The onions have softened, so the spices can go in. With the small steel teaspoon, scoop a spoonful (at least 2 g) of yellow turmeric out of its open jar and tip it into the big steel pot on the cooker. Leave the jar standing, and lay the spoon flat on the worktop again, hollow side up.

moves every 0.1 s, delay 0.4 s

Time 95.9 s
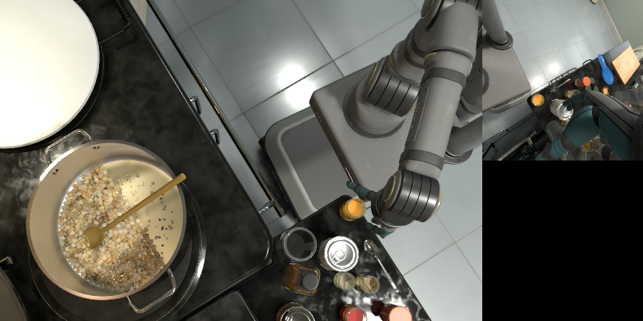C579 R556737273455582536553557438081t513490603i518589604m503590605e584690345

hold
R498500501
R497500501
hold
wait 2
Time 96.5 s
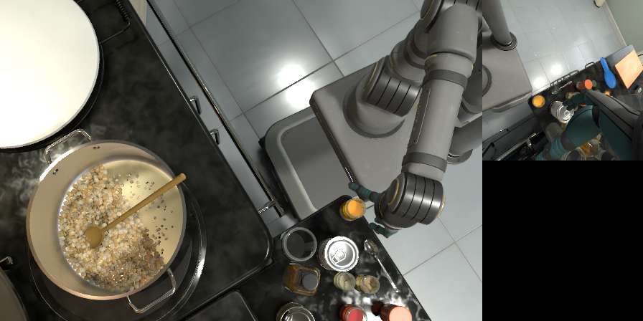C579 R557737273454581536555557439081t513490603i518589604m503590605e583689345

R499499500500499500500
R500504497501496501500
R504516489502485506500
R512535477504467512500
R525553464506446519500
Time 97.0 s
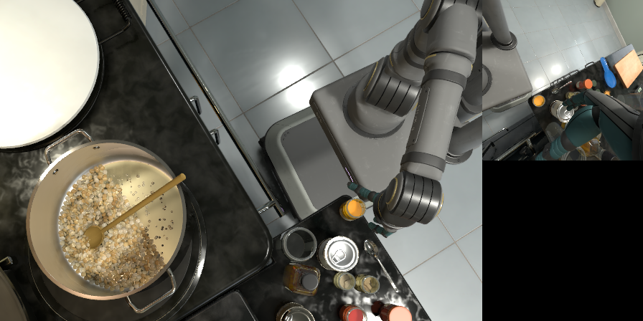C579 R556737273454581536555557439081t513490603i518589604m503590605e583689345

R541566457508429523500
R556571458508420523500
R564566467507421520500
R559552479505435514500
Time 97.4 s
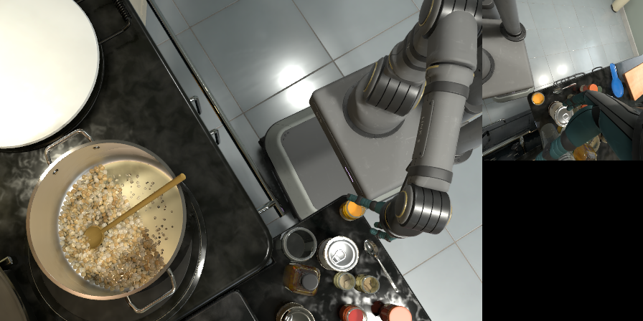C579 R558744268440576526562564454081t513490603i518589604m503590605e583689343

R541533490503457508500
R520516497
R506505500500492501500
hold
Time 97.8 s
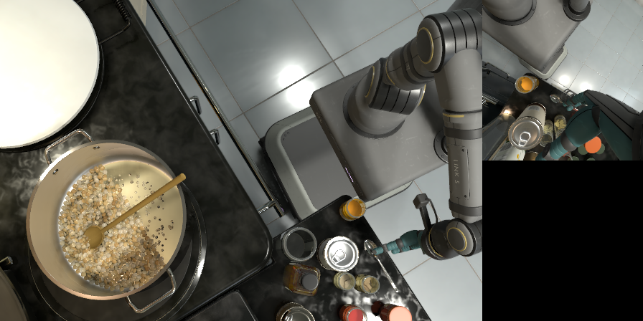C579 R576766252424557469555582517081t513490603i518589604m503590605e581689332

hold
hold
R498502500502500498500t500504501i500496501m500496500
R498506499503500496500t500510501i500490501m500490500
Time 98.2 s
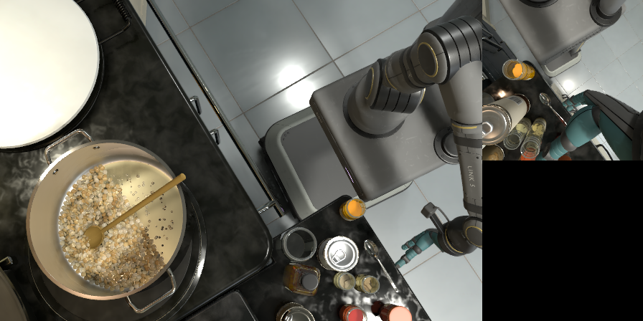C579 R584772250433554450543584533081t513490603i518589604m503590605e581689328

R497511497505499493500t500511501i500488501m500488500
R497515496507499490500t500513500i500488500m500488500
R497517496509499489500t500511500i500489500m500488500
R497518496509499488500t500511500i500489500m500488500
R496519496509499488500t500513500i500489500m500488500
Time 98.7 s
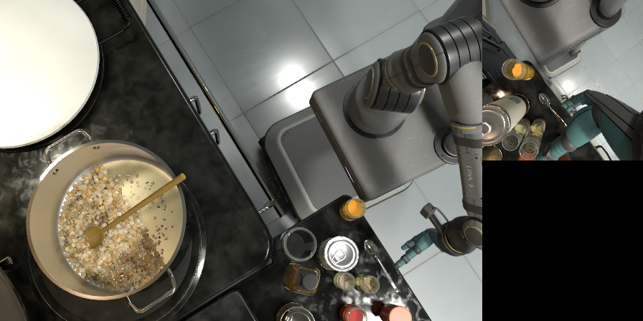C579 R584773250434556450545583534078t513494604i518584605m503586605e581689327

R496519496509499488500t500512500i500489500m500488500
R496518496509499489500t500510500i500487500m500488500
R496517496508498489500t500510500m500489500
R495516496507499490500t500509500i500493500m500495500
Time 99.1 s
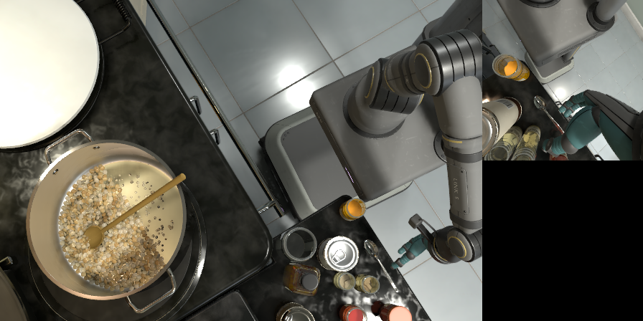C579 R584778249440566454552575541052t513507605i518571606m503572605e579690322

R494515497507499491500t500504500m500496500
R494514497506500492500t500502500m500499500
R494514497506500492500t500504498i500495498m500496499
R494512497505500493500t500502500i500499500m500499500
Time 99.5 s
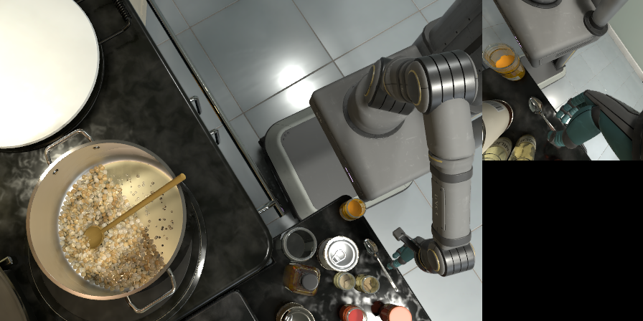C579 R583786247452579462562561550022t513521605i518555606m503556606e577692315

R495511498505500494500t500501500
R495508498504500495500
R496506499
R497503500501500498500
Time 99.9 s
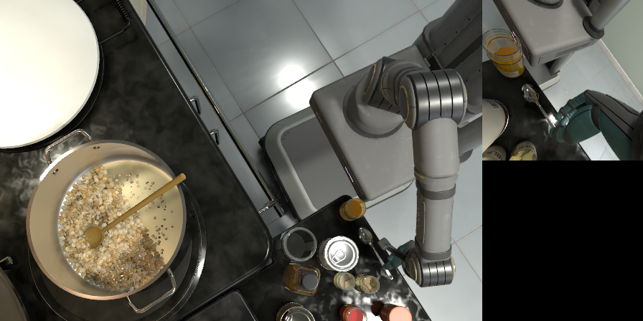C579 R582791246461586469567550554013t513526604i518551605m504552605e573694309

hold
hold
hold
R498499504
